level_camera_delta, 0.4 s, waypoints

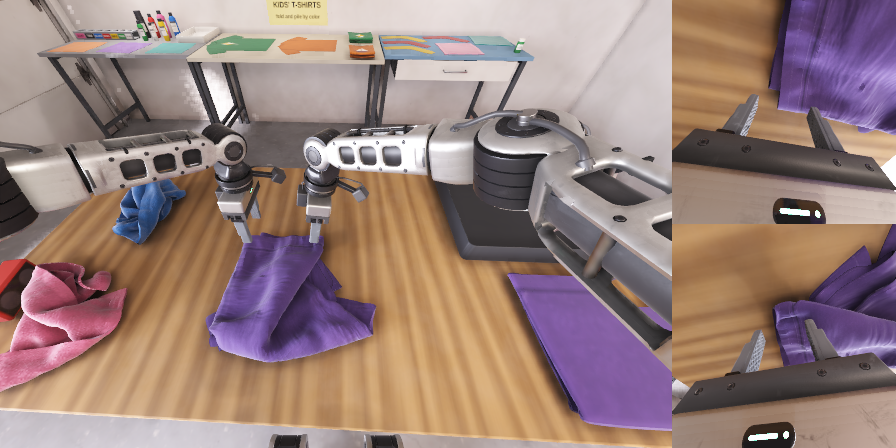R -51 450 394, -15 99 -2, 2 -2 -100, 57. L -201 446 396, -1 100 -3, -3 -3 -100, 69. Base. Head 0 48. Camera 520, 0 74 67, 100 0 0

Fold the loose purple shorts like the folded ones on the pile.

R495546499496501499500 L503551498498500500500 B500500500
